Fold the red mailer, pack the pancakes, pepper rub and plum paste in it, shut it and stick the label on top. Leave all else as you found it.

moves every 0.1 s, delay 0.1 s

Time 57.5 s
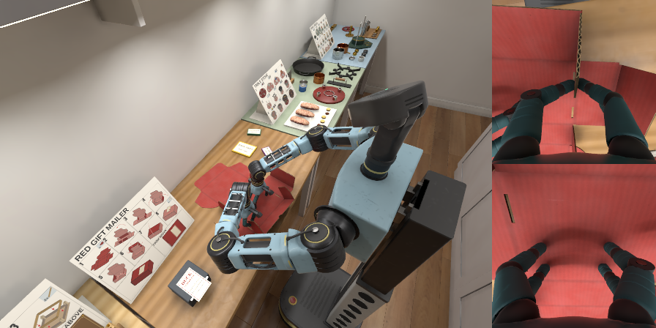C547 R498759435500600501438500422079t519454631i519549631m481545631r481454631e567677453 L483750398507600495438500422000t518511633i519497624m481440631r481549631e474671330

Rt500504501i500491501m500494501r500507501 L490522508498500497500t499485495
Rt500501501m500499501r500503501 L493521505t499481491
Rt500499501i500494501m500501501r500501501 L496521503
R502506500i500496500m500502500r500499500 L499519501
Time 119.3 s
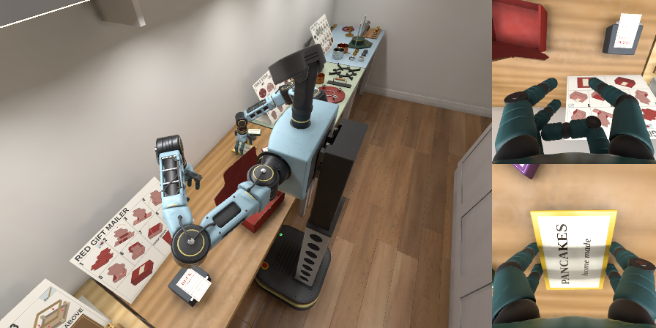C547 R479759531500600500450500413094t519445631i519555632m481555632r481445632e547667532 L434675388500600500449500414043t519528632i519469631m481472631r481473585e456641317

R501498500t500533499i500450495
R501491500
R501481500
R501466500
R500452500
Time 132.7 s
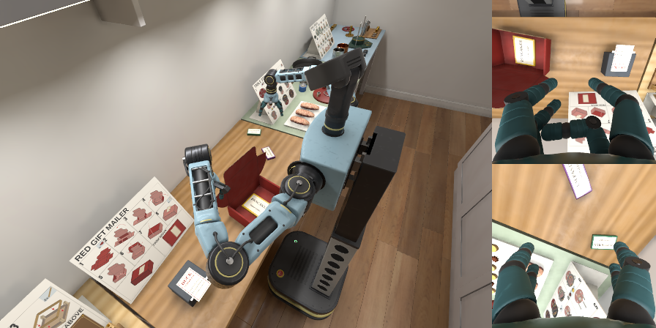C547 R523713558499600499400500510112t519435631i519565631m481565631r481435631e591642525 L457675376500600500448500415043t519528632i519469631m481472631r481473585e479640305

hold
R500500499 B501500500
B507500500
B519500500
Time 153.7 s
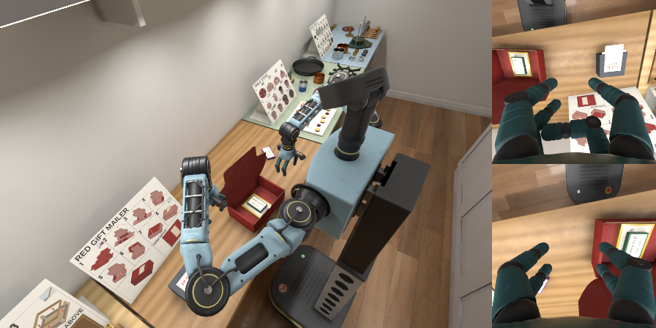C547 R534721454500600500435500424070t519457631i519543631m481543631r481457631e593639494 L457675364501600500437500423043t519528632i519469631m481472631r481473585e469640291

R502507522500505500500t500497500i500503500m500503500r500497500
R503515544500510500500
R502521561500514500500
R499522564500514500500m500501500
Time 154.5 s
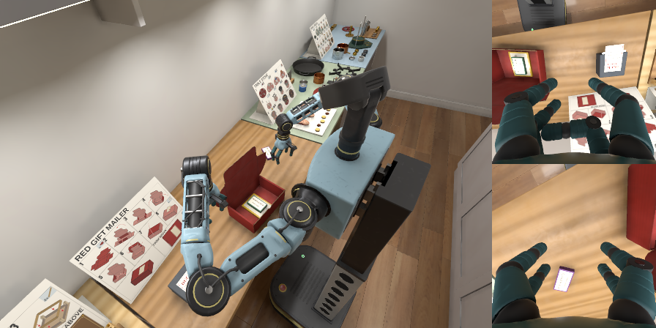C547 R530733487500600499418500443076t519454631i519546631m481546631r481454631e598643495 L458675364500600500437500423043t519528632i519469631m481472631r481473585e469640291

R474520560501515500500
R473520560501515501500
R474520560502514501500
R475519556502513501500
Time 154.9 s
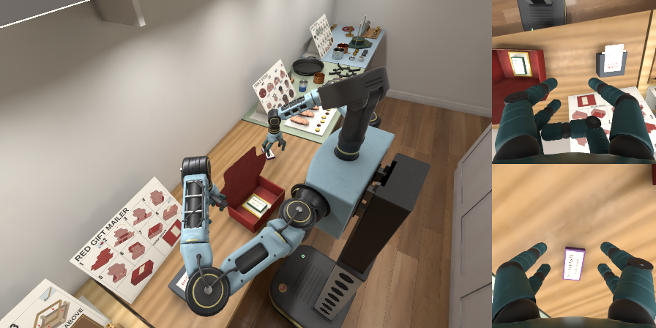C547 R522739506501600498410500457076t519454631i519546631m481546631r481454631e590647494 L458675364500600500437500423043t519528632i519469631m481472631r481473585e469640291

R482513538502509501500
R491506519
hold
hold
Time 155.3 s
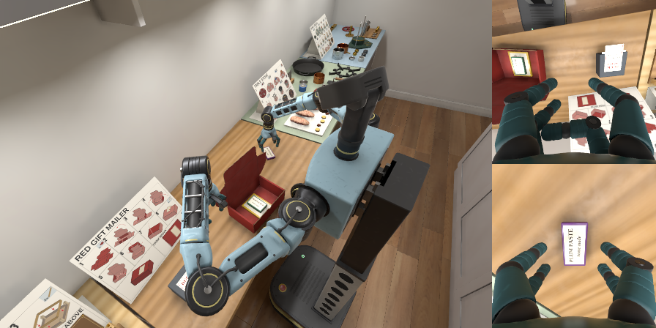C547 R517744519501600499406500466076t519454631i519546631m481546631r481454631e579654491 L457675364500600500437500423043t519528632i519469631m481472631r481473585e469640291

hold
hold
hold
R499500499
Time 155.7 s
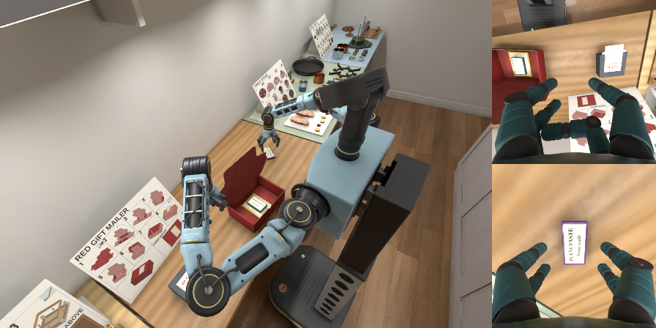C547 R517744519500600500406500466076t519454631i519546631m481546631r481454631e579653491 L458675364500600500437500423043t519528632i519469631m481472631r481473585e469640291

R499499498
hold
hold
hold
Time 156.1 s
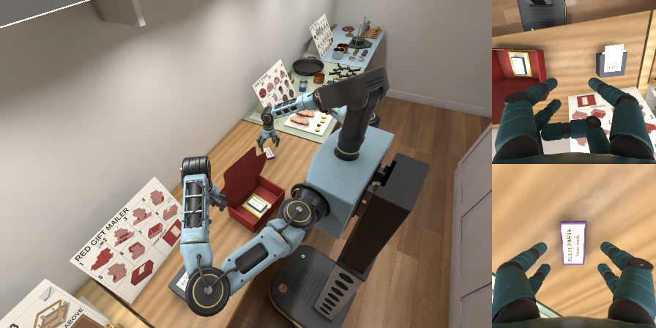C547 R516744518500600500406500466076t519454631i519546631m481546631r481454631e579654491 L458675364500600500437500423043t519528632i519469631m481472631r481473585e469640291

R501511501
R500523502e488513493
R500530502e484517491
R499528502
R500526500
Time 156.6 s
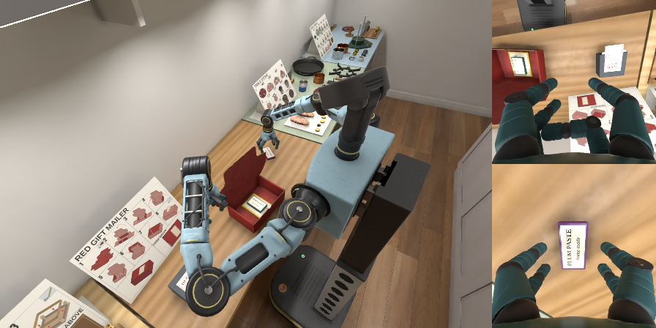C547 R516751519500600500406500466076t519454631i519546631m481546631r481454631e575658489 L458675364500600500437500423043t519528632i519469631m481472631r481473585e469640291

R501523500
R502516499
hold
hold
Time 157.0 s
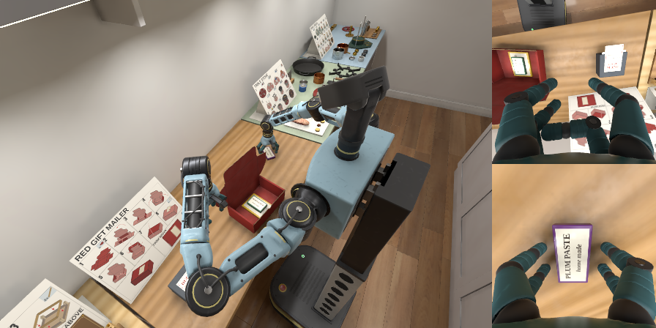C547 R516759519500600500406500466076t519454631i519546631m481546631r481454631e572663487 L458675364500600500437500423043t519528632i519469631m481472631r481473585e469640291

hold
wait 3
R501498500
hold
hold
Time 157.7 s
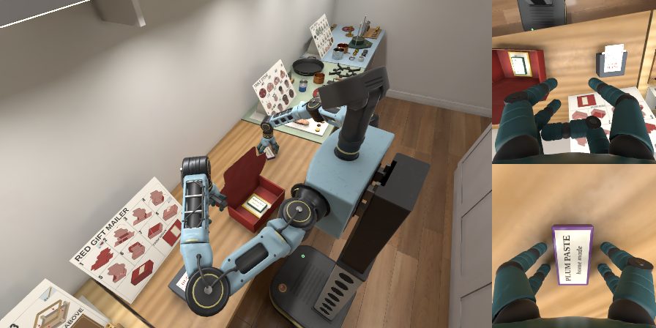C547 R516759519500600500406500466076t519454631i519546631m481546631r481454631e573663487 L458675364500600500437500423043t519528632i519469631m481472631r481473585e469640291

hold
Rt500507500i500494500m500494500r500506500
Rt500513500i500488500m500488500r500512500
Rt500513500i500488500m500488500r500512500
Rt500512500i500488500m500488500r500512500
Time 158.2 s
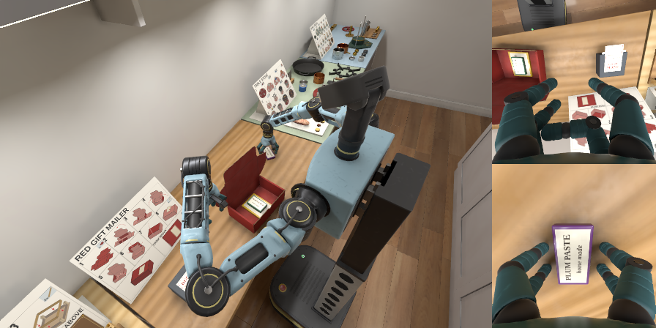C547 R516759519500600500406500466061t519462631i519539631m481539631r481460631e573663487 L458675364500600500437500423043t519528632i519469631m481472631r481473585e469640291

Rt500512500i500488500m500488500r500512500
Rt500503500i500496500m500496500r500504500
Rt500512497i500480495m500481495r500519495
Rt500522492i500464487m500465487r500534487
R501498499t500528489i500456481m500457481r500542481
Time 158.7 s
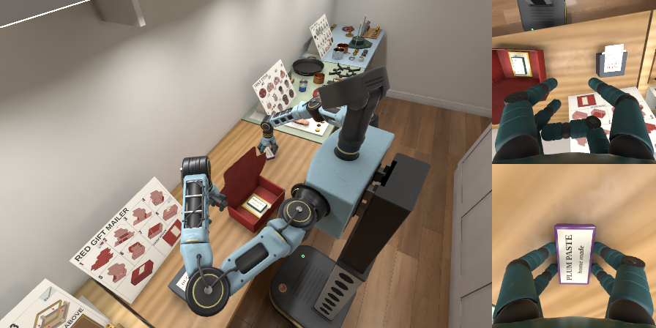C547 R516759519500600500406500466047t519470631i519533631m481532631r481469631e573663487 L458675364500600500437500423043t519528632i519469631m481472631r481473585e469640291

R502491499
R502481499r500540482
R505469494t500526491i500457481
R508462486500498500500
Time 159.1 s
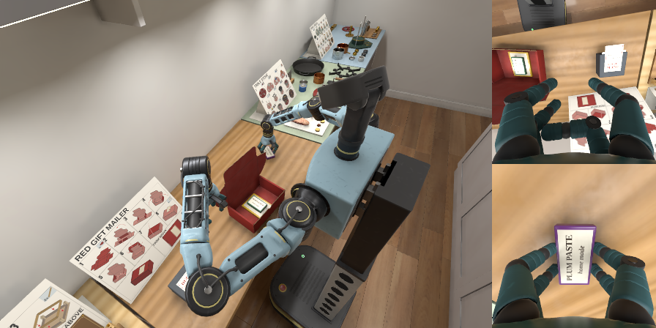C547 R516755519500600500406500466045t519471630i519532631m481531631r481470631e576659489 L457675364500600500437500423043t519528632i519469631m481472631r481473585e469640291

R515464469500496500500e533468514
R523470455499494500500e535471513
R527475445499492500500e537475509
R530477441499492500500e537482506
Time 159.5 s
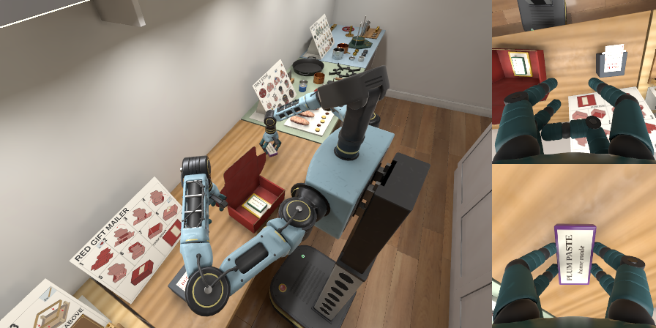C547 R521743509499600501408500462045t519471630i519532631m481531631r481470631e588649494 L458675364501600500437500423043t519528632i519469631m481472631r481473585e469640291

R529477441499491500500e533483504
R530479440499492499500
R529479441499492499500
R527479441499492499500
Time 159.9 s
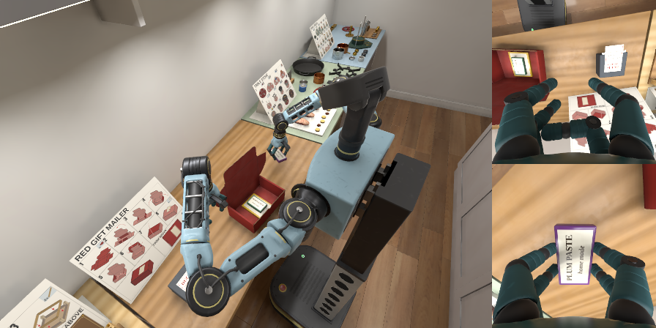C547 R531736488499600501412500452045t519471630i519532631m481531631r481470631e600644495 L458675364501600500437500423043t519528632i519469631m481472631r481473585e469641292

R518482442498491499500
R507485444498491499500
R489491446499491499500
R474496449499492499500e447497498
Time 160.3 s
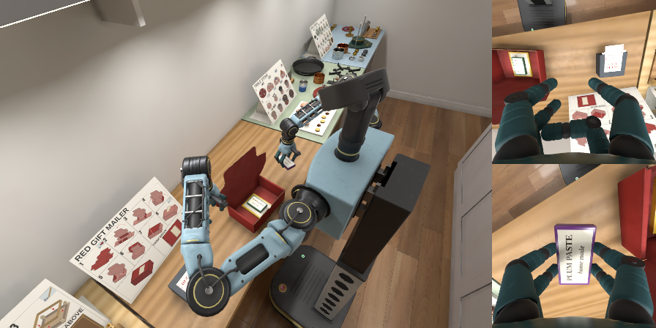C547 R536729469499600501417500444045t519471630i519532631m481531631r481470631e599642495 L458675364500600500437500423043t519528632i519469631m481472631r481473585e469641292

R461500450499492499500e435501495
R455501451499492500500e431502488
R453502450499491501500
R453502451500491501500
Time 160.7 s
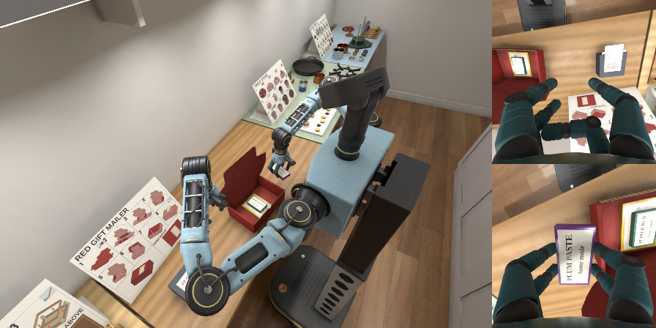C547 R523729452501600500423501436045t519471630i519532631m481531631r481470631e576643491 L457675364500600500437500423043t519528632i519469631m481472631r481473585e469640291

R453502451499492501500
R453502452499492501500
R452502452499492501500e448511463
R455502454500492501500e453510461
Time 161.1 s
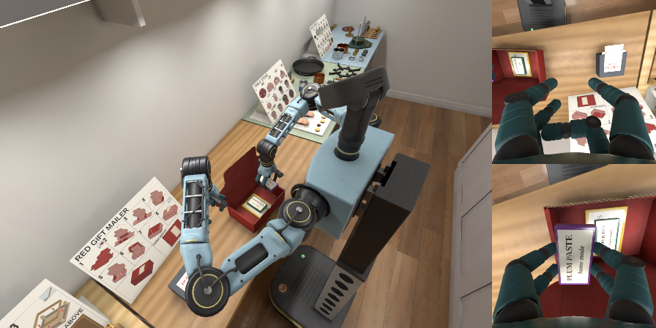C547 R508730437501600500429501429045t519471630i519532631m481531631r481470631e560646484 L457675364500600500437500423043t519528632i519469631m481472631r481473585e469640291

R469501467500494501500e468505471
R485500483
hold
hold
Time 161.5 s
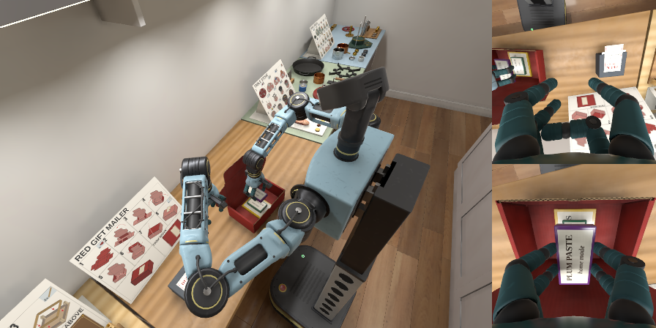C547 R495731424501600501435501424045t519471630i519532631m481531631r481470631e547648473 L457675364501600500437500423043t519528632i519469631m481472631r481473585e469640292

hold
R501499500
hold
R501508500
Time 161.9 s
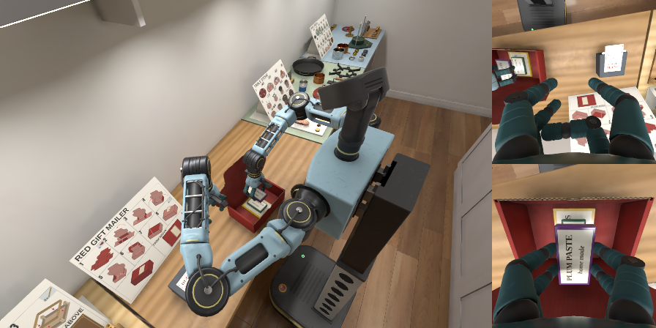C547 R495731425500600500435500424045t519471630i519532631m481531631r481470631e548648473 L457675364500600500437500423043t519528632i519469631m481472631r481473585e469640291

R502523500
R503537500
R503544500
R502540500500500501500
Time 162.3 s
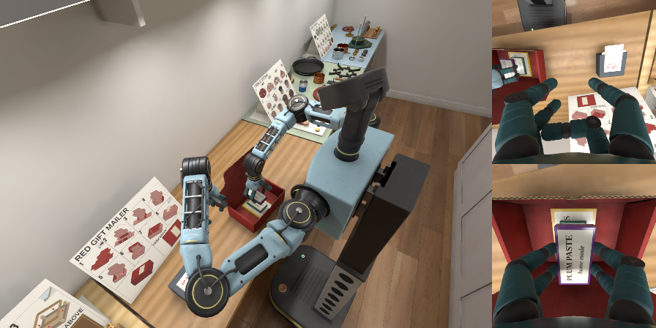C547 R496739425501600500435501424045t519471630i519532631m481531631r481470631e547654471 L457675364500600500437500423043t519528632i519469631m481472631r481473585e469640292

R502531500
R501518500
R502508500
hold
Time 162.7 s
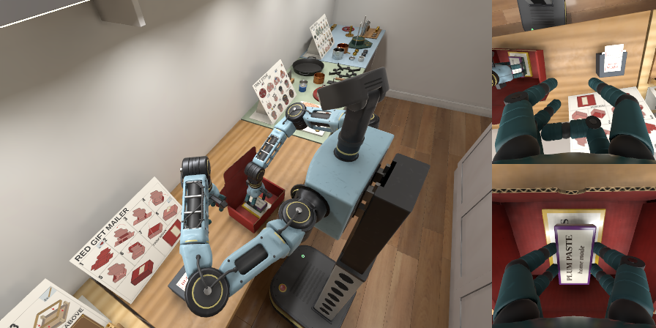C547 R496749424500600500435500424045t519471630i519532631m481531631r481470631e547659470 L457675364500600500437500423043t519528632i519469631m481472631r481473585e469640292

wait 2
R501500500t500513497i500476494m500477494r500521494
Rt500501500i500501500m500501500r500501500
Rt500498500i500502500m500502500r500498500
Rt500496500i500504500m500504500r500496500
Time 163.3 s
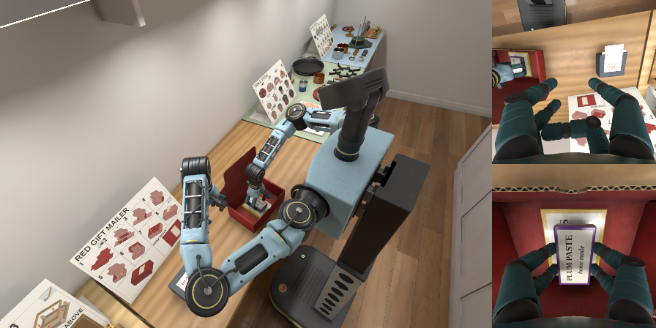C547 R496750424500600500435500424048t519470630i519534631m481533631r481469631e547659470 L457675364500600500437500423043t519528632i519469631m481472631r481473585e469640292

Rt500490500i500508500m500508500r500490500
Rt500489501i500509500m500509500r500489500
Rt500493501i500505500m500506500r500493500
hold
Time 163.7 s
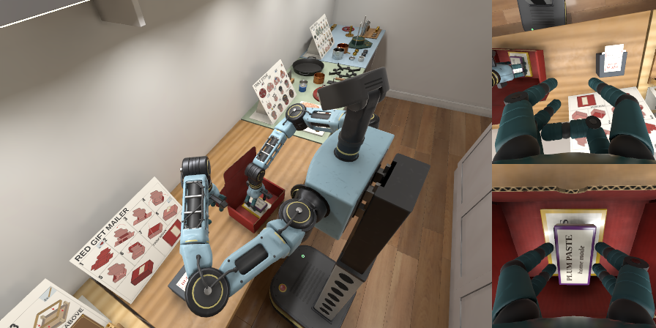C547 R496750424500600500435500424065t519460631i519541631m481540631r481460631e547660470 L457675364501600500437500423043t519528632i519469631m481472631r481473585e469640292

hold
hold
R501493500
R501482500e500489503
R501468501e501480507
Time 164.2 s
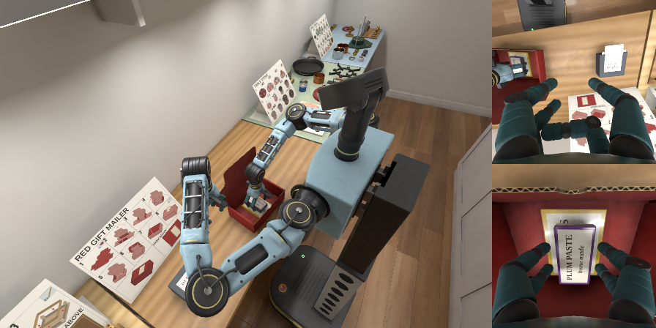C547 R496749424500600500435500424067t519459631i519542631m481541631r481459631e547659470 L457675364500600500437500423043t519528632i519469631m481472631r481473585e469640292

R502456501e502474509
R508453505e509474515
R518458512e516475520
R530469521e527479527
